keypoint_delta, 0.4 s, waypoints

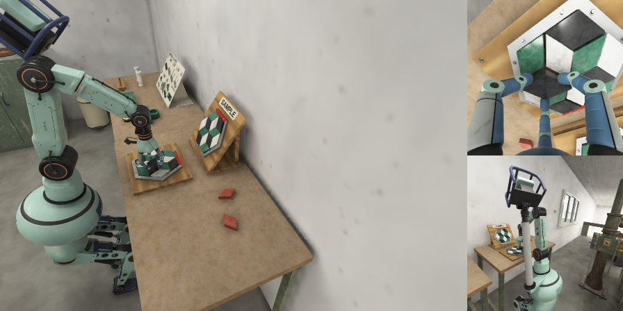R -359 800 908, 0 100 0, 59 0 80, 48, tips 0 -31 146, 27 16 146, -30 17 147. Base. Camera 871, 2 63 77, 100 -3 0

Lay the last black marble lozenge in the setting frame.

R500502499509500513491500489t500509497i485495495m516492494 B500500500
